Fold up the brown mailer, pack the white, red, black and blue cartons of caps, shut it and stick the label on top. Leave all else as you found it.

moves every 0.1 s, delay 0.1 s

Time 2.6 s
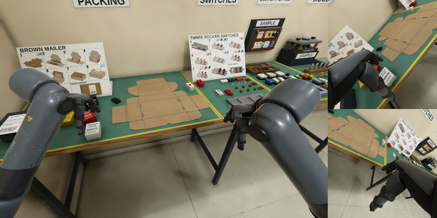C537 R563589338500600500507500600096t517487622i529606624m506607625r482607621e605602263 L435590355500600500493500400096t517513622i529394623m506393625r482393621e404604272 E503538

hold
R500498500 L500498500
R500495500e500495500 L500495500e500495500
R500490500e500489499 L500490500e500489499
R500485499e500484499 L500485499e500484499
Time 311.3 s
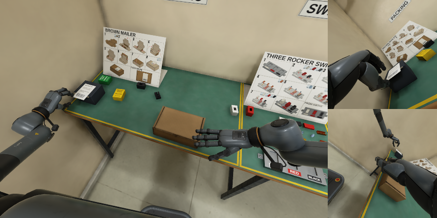C551 R557638310487599504405486529045t571587586i533643596m506654601r478647593e628536252 L383644383512570570476571434030t517480624i525433625m506433625r487460567e389591257 E510552

L501500501i500499500m500499500r500500501
L501499502t500499500r500500501
Lt500497499i500502499m500502500r500500499
Lt500498500i500499500m500500501r500500499
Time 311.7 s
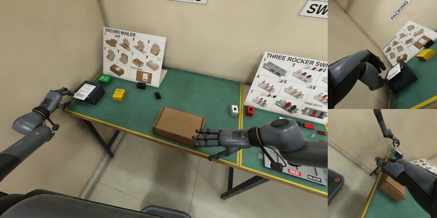C552 R557638310487599504405486529045t571587586i533643596m506654601r478647593e628536251 L383644384512570571476571434026t517476623i525433625m506433624r487460567e389591257 E510552

Li500499500m500499500
Lm500499500
L502502503m500501500
L504507510t500496499i500502500m500503499
L506510516t500498500i500501500m500502500r500500501
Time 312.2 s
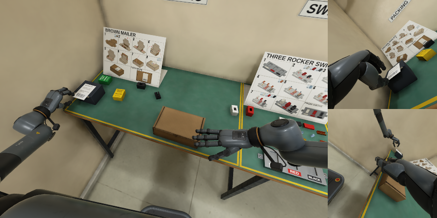C551 R557638310487599504405486529045t571587586i533643596m506654601r478647593e628536252 L384645385512570571476571434024t517474624i525433624m506434625r487460566e390592258 E510552

L507511517t500498500
L507512517t500495499i500502499m500502499r500500499
L507511516t499500500i500501500m500501500r500499500
L505507513t500497499i500502500m500502499r500500499
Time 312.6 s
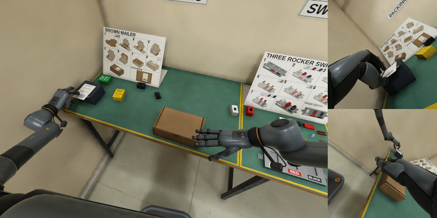C552 R557638309487599504405486529045t571587586i533643596m506654601r478647593e628536251 L387650392512570571476571434017t517469623i525435624m506436624r487460566e394595266 E510552

L503503506t500501501i500498501m500499501r500500501
Lt500501501i500500501
L500500499
Lt500501500i500501500m500499500
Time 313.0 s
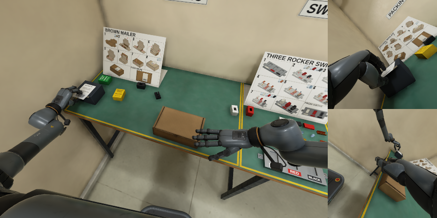C552 R557638309487599504405486529045t571587586i533643596m506654601r478647593e628536251 L388651395512570570476571434019t517471624i525434625m506436625r487460567e396596270 E510552

Lt500494500i499506500m500505500
Li499507500
Li499507500m500505500
Lt500495500i499507500m500506500
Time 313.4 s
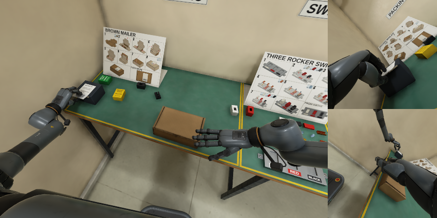C552 R557638309487599504405486529045t571587586i533643596m506654601r478647593e628536251 L388651394512570571476571434010t517466624i525440625m506440625r487460567e396596270 E510552

Lt500495500i499507499m500505500
Lt500495500i500505499m500506500
Lt500493500i500502499m500505500
Lt501494498i500506498m500502499r500500499
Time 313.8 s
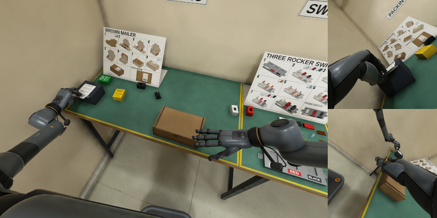C551 R557638310487599504405486529045t571587586i533643596m506654601r478647593e628536252 L388651395512570571476571434003t516464625i524444626m506445625r487460567e396596270 E510552

Lt501489496i499508498m500504497r500500497
Lt502487494i499510496m500506495
Lr500500497
Lt502489496m500506497r500500497
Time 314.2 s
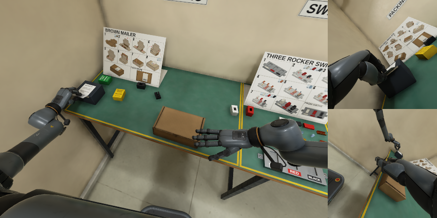C551 R557638310486599504405486529045t571587586i533643596m506654601r478647593e627536252 L388650395512569571476571434000t516461623i524445625m506446624r487460564e396596270 E510552

Li499509497r500500497
Lm500505498r500500497
Lr500500497
L499501498
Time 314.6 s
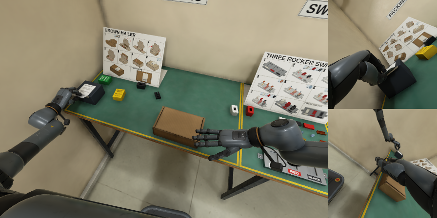C551 R557638310486599504405486529045t571587586i533643596m506654601r478647593e627536252 L388650395512569571476572434000t517460623i524446625m506446624r487460561e396596270 E510552

L498498495r500499497
L497493490
L495487486
L495481485t501491497r500499499
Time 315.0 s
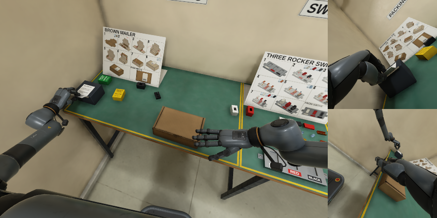C552 R557638309486599504405486529045t571587586i533643596m506654601r478647593e627536251 L386648391512570571476571434000t517459623i524447625m506447624r487459557e393594265 E510552

L495478485
L495474484
L496471481
L498468478
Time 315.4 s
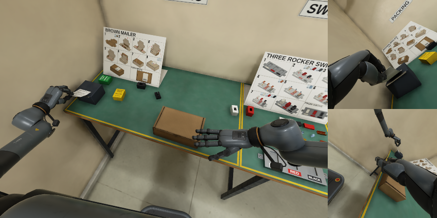C552 R557638309487599504405486529045t571587586i533643596m506654601r478647593e628536251 L384638385512570570476571433000t517459623i524447625m506447624r487458557e389590257 E510552

L500465476
L501472481
L500486491500500500500
hold
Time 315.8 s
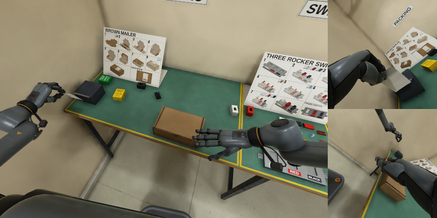C551 R557638310486599504405486529045t571587586i533643596m506654601r478647593e627536252 L384626377512570570476571433000t517459623i524447625m506447624r487458557e384584246 E510552

hold
hold
hold
hold
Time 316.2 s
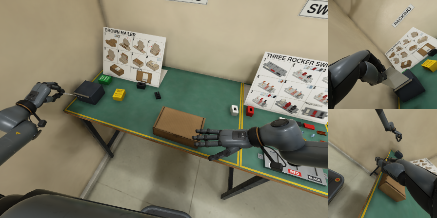C552 R557638309487599504405486529045t571587586i533643596m506654601r478647593e628536251 L384626376512570570477571433000t517459623i524447625m506447624r487458557e384583244 E510552

L499500498
hold
hold
hold
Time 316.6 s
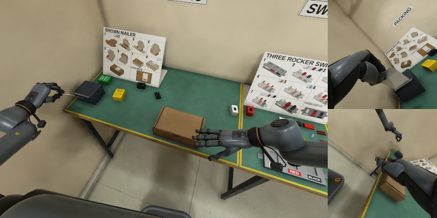C552 R557638309487599504405486529045t571587586i533643596m506654601r478647593e628536251 L384626376512570570477571433000t517459623i524447625m506447624r487458557e384583244 E510552

R508500508500502500500 L523496501496500500500
R516500516500503500500 L545493502492500501500
R520501520500504500500 L555491503491500502500
R520502520500504500500 L554491503490500502500
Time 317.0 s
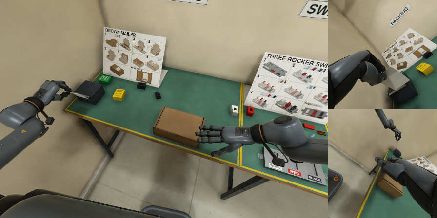C551 R561638314487599505406486532045t571587586i533643596m506654601r478647593e628537252 L396624377511575565476565428000t517459623i524447625m506447624r487458557e385584243 E510552

R519501519500504500500 L554491503490500501500
R518500520500504500500 L553492503491500501500
R518501519500504500500 L552492502491500501500
R519501519500504500500 L553491503490500501500
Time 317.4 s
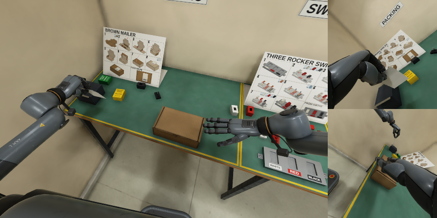C552 R570638323487599505408486538045t571587586i533643596m506654601r478647593e627537253 L419621377509584554475554420000t517459623i524447625m506447624r487458557e386588245 E510552

R520501519500504499500 L554492503490501501500
R518501519500504499500 L553492503491501501500
R511500512 L553492503491500501500
L553492503490500501500
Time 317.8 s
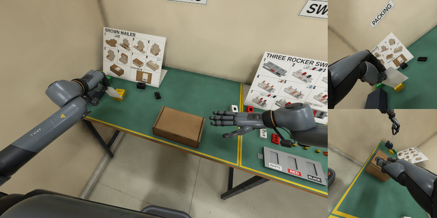C552 R578639330487599506411486543045t571587586i533643596m506654601r478647593e626539256 L445617378507592540473540412000t517459623i524447625m506447624r487458557e390592260 E510552

L552492501492500501500
L552494498494500500500
L552498493500501500500
L551502488505501499500
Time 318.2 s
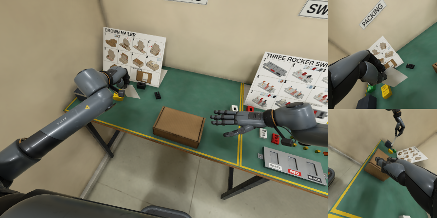C552 R578639331488599506411486543045t571587586i533643596m506654601r478647593e626539256 L465615377506595532473532409000t517459623i524447625m506447624r487458557e396595271 E510552

L550506483510501498500
L549507480512501498500
L549508479513501498500
L549508480514501498500e532525484
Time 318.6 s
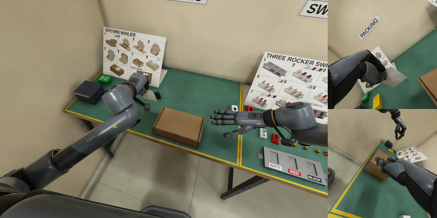C551 R578638331488599506411486543045t571587586i533643596m506654601r478647593e627539256 L489617369509587548473548417000t517459623i524447625m506447624r487458557e412610269 E510552

L549509480513500498500e532522484
L550509480513501498500e533519485
L550508480514501498500e533516486
L549508480514501498500e531512489
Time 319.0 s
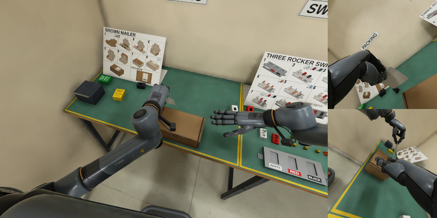C552 R578638330488599506411486543045t571587586i533643596m506654601r478647593e626539256 L508620361512578562474562426000t517459623i524447625m506447624r487458557e423617264 E510552

L549508480513501498500e529509494
L546507481512501499500e525506500
L529504488508501499500e515503503
L510501497e504500502
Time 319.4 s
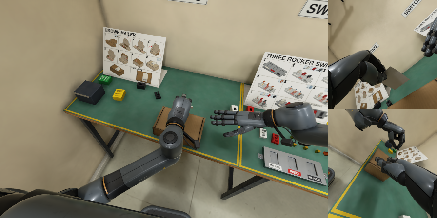C551 R578639331488599506411486543045t571587586i533643596m506654601r478647593e626539256 L528623353514565575475575439000t517459623i524447625m506447624r487458557e435621261 E510552

L500500500e499500500
hold
hold
hold
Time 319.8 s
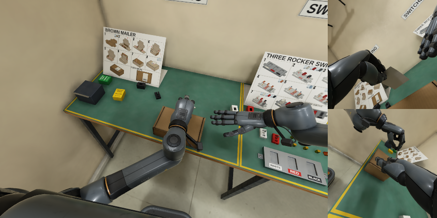C552 R578638331488599506411486543045t571587586i533643596m506654601r478647593e627539256 L529623353515564575475576440000t517459623i524447625m506447624r487458557e437621261 E510552

L499500501
R501500500 L499500502
hold
hold
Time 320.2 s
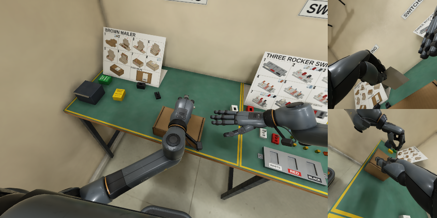C552 R578638330488599506411486543045t571587586i533643596m506654601r478647593e626539256 L529623353515564575475576440000t517459623i524447625m506447624r487458557e437621261 E510552

hold
L500509499500501500500
L500518497
L498521494500501499500
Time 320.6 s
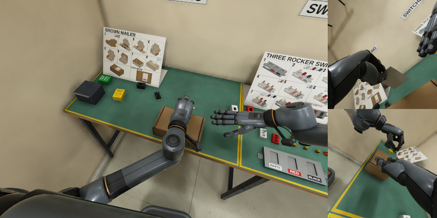C551 R578638331488599506411486543045t571587586i533643596m506654601r478647593e626539256 L529625353515564575475576440000t517459623i524447625m506447624r487458557e436621261 E510552

L497518492501501499500
L496517489503501499500
R499500500 L495516487504501498500
R497501501 L495516486505500498500
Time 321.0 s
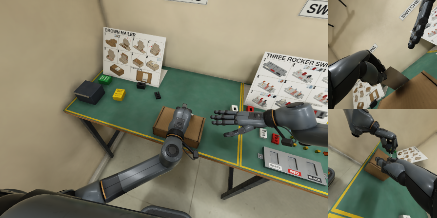C552 R578638331488599506411486543045t571587586i533643596m506654601r478647593e626539256 L528633349517562577475578443000t517459623i524447625m506447624r487458557e433621260 E510552

R494502504499500498500 L495516486505500498500
R485506510497500493500 L495517487505500498500
R475510517495500489500 L495518488505500498500
R466513523493501486500 L495520491505500498500
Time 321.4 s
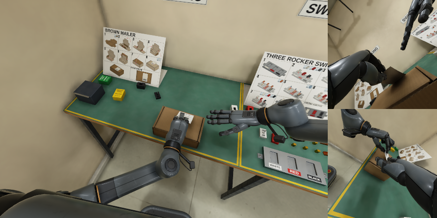C551 R573641334494600503410493543045t571587586i533643596m506654601r478647593e624538261 L525640343519555581478583449000t517459623i524447625m506447624r487458557e429620260 E510552

R462515526492501484500 L496520493504500499500
R466515523492500483500 L497512496
R472515518492500484500e445489548 L499503498501500500500
R479516511493500484500e448496538
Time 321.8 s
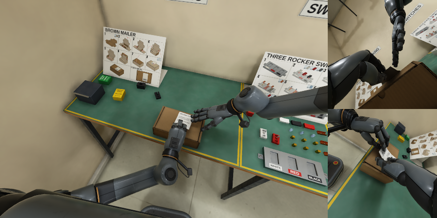C552 R560647343517598491412520543045t571587586i533643596m506654601r478647593e607532284 L524646340520551584479586453000t517459623i524447625m506447624r487458557e429619260 E510552

R485515506494500485500e453500529
R492511502496500490500
Ri500503496
Ri500503495
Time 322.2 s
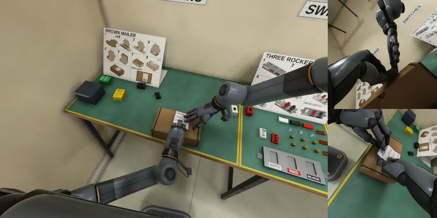C551 R555649348530595487415533542047t571587586i533644595m506658595r478647593e592531297 L524647342520550584479586454000t516461623i524449624m506447623r487458557e429619262 E510552

Ri500503495
Ri500503495 Lt502492498i500504499r500499500
Ri500504494m500497503 Lt501497499i500501499m500501499r500499500
Rm500497503 Lt500501500i500499500m500499500r500501500
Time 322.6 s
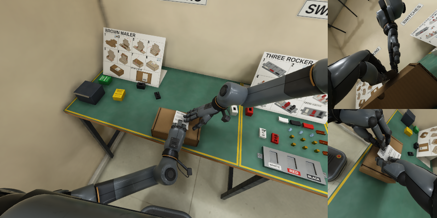C551 R555650347529595488415531542049t571587586i534646593m506658594r478647593e593532296 L524646341520550584479586454000t515461624i524449624m506447624r486457557e429619261 E510552

Rm500496504 Lt500501500i500498500r500501500
Ri500501497m500496504 Lt500502500i500498500m500498500
Ri500499500m500495504 Lt500502500i500497500m500497500
Rm500496504 Lt501506499i501492500m500494500r500500502
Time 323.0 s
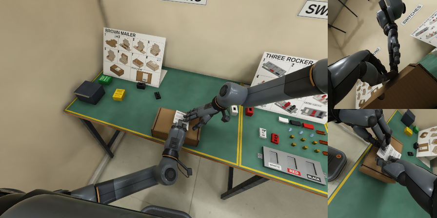C551 R555650347529595488415531542049t571587586i534647591m506659594r478647593e593532296 L524646341520550584479586454002t515464624i524447624m506445623r487458557e428619261 E510552

Rm500496504 Lt502507500i501491501m500494501r500501505
Rm500494507 Lt502506500m500495501r500502506
Rm500493508 Lt502504500r500501506
Rm500493509 Lt502501499r500500505
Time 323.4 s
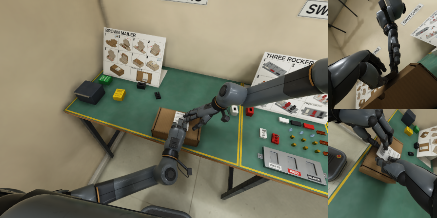C551 R555650347529595487415532542049t571587586i534646592m506659592r478647593e592532296 L524646341520550584479586453017t516472624i525438625m506439624r487460562e429619261 E510552

Ri500501497m500493510 Lm500499500
Ri500501497m500493511 Lt502498499r500500502
Ri500502496m500491513 L501501500
Ri500502495 Lt501497500
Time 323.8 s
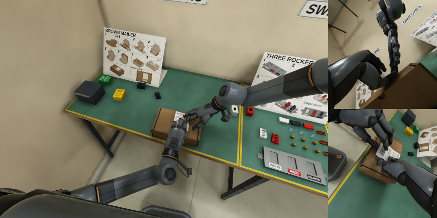C551 R554650347529595488415532542049t571587586i534646592m506659593r478647593e592532296 L524646341520550584479586454018t518472623i525438625m506438624r487460566e429619261 E510552

Ri500503494
Ri501503493m500491512 L499500502t500497500
Ri501504493m500490513 L499501501
Ri500501498 L499501497t500498500
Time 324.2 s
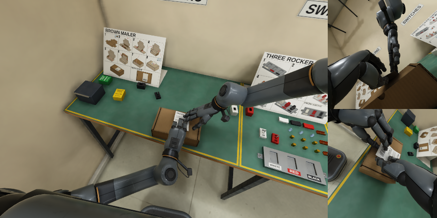C551 R554650347529595488415532542050t571587586i534647590m506659594r478647593e592532296 L524646341520550584479586454016t518470623i525438625m506437624r487460566e429619261 E510552

Ri500499501m500489514 L498500491
Ri500498502 L496498487
Rm500488515 L496498484t499498500
L497498487
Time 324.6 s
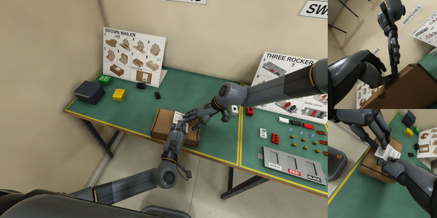C551 R554650347529595488414531541048t571587586i534645594m506658594r478647593e593532295 L523646337520550584480586453016t518470624i525438625m506437624r487460566e427619259 E510552

Rm500488514 Lt499499500
Rm500488514
Rm500487515 L502502503t500501500
R505510498m500486516
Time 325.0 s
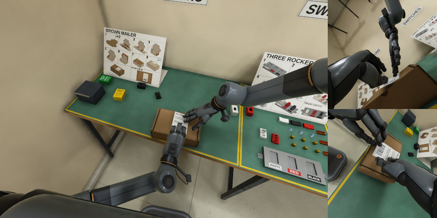C551 R554650347529595488415532542048t571587586i533644596m506659594r478647593e592532296 L523645335520550584479586453014t517468624i525438625m506437624r487460566e426619257 E510552

Rm500485517 L499500502t500502500i500498500m500499500
R504509498 L484495505t500507500i501492500m500493500
R504508498m500484518 L467489508t500512500i501487500m500488500
R504504498e489497505 L459484511t500516500i502484500m500484500
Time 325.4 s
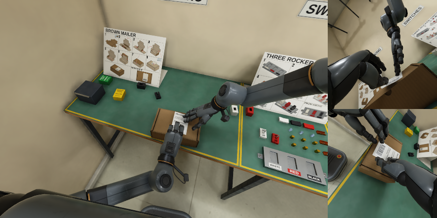C551 R554649347529595488415532541048t571587586i533644596m506659594r478647593e592532296 L518644336520550584479586453023t517473624i525433625m506433624r487460566e424618257 E510552

R504498498m500483518e491494503 L459483514t500518500i502483500m500483500
R504489498m500484517e493489501 L461482517t500518500i502483500m500482500
R504483497e496484498 L463480518t500518500i502483500m500482500
R502486498m500493507e497489499 L463479517t500517499i502484499m500482500
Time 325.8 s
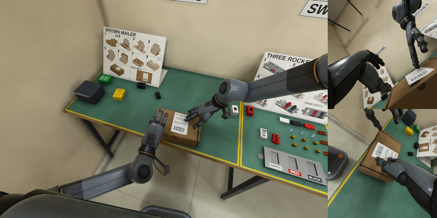C552 R555645346532594485416535542041t571587586i533644596m506646609r478647593e593529294 L500636341520551584479586453066t517494624i527411625m506411625r487460566e408610256 E510552

Rm500507493e496495501 L461478517t500516498i501488499m500484500
Rm500513487 L460479518
Rm500512487 L463480517i500495499
L477487511
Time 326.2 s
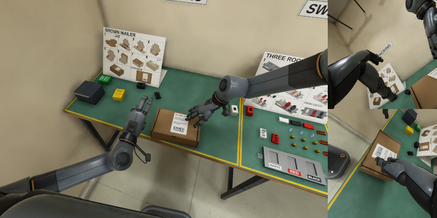C551 R555643346534593484417537541045t571587586i533644596m506653602r478647593e592527294 L484627349520551584479586453096t517512622i529396624m506393625r487460566e395599257 E510552

Rm500502497 L492495504
hold
hold
hold
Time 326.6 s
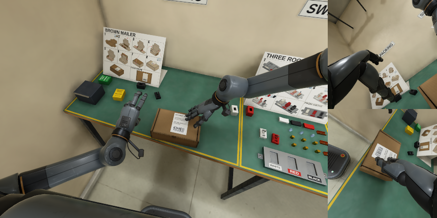C551 R555643346534593484417537541045t571587586i533644596m506654600r478647593e591526294 L480624351520551584479586453096t517513622i529394624m506393625r487460566e391594257 E510552

R499500500
R499500500 L500501500
R499500500 L500501500
R499500500
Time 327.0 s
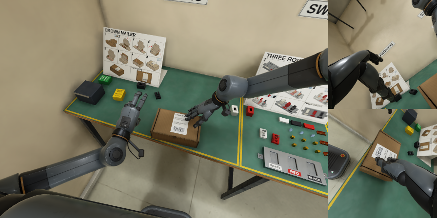C552 R555643346534593483417538541045t571587586i533644596m506654600r478647593e592526294 L480625351520551584479586453096t517513622i529394624m506393625r487460566e392594257 E510552

hold
hold
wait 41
R492505495500494502500
R485510490501489503500e508516500
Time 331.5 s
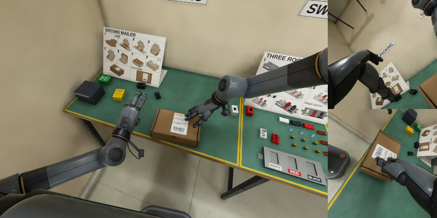C552 R554643346534593484416537541045t571587586i533644596m506654600r478647593e591527295 L480625351520551584479586453096t517513622i529394624m506393625r487460566e392594257 E510552

R489513491501491502500e510519499
R497514495501496501500e507518500
R501515498e505515500
R502514498m500503496e504514500
